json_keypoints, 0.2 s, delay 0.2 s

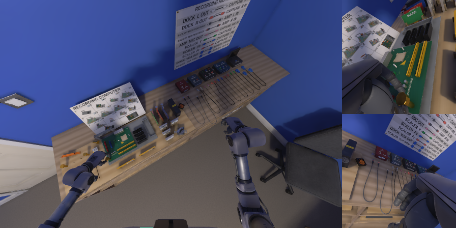R 433 -330 247, 0 0 -100, 100 2 0, 32, tips 15 23 124, 23 70 125, 5 70 126, -13 70 122, -33 70 109. L 260 449 73, 0 1 -100, -97 26 1, 8, tips 14 -31 124, 22 -64 126, 5 -44 66, -12 -41 58, -27 -38 54. Base. Head 0 66. Camera 220 0 926, 41 0 -91, 0 -100 0
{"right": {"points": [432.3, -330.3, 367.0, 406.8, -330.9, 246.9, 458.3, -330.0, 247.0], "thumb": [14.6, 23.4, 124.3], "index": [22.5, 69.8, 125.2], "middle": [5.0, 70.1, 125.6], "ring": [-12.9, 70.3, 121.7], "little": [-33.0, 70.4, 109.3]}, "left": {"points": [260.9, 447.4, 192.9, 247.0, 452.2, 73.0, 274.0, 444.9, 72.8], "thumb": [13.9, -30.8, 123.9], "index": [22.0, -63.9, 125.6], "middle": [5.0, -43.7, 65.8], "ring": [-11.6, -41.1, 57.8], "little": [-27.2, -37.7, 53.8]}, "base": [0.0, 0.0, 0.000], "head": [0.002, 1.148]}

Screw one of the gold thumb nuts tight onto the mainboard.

{"right": {"points": [432.1, -330.4, 367.0, 406.5, -331.1, 246.9, 458.4, -330.2, 247.0], "thumb": [14.6, 23.5, 124.3], "index": [22.6, 69.7, 125.2], "middle": [5.0, 70.5, 125.2], "ring": [-13.3, 70.3, 121.7], "little": [-33.2, 70.2, 109.3]}, "left": {"points": [263.5, 446.1, 193.7, 256.3, 454.9, 73.8, 268.1, 438.7, 73.6], "thumb": [16.0, -43.9, 119.5], "index": [21.0, -50.3, 121.4], "middle": [5.0, -44.7, 62.8], "ring": [-11.6, -42.1, 55.8], "little": [-27.1, -38.4, 52.7]}, "base": [0.0, 0.2, 0.000]}
